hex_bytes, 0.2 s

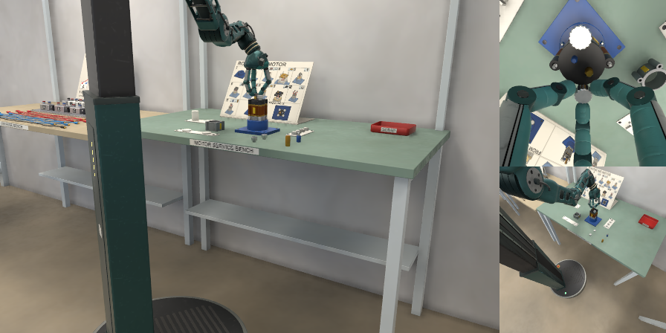R 25 162 1708, 0 100 1, -95 0 31, 22, tips 0 -18 151, 16 9 152, -17 10 151. Base. Camera 1166, 0 26 96, 100 0 0

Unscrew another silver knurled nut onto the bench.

800803816801805B9FDC680080C8077FB7FC802800800800800800800
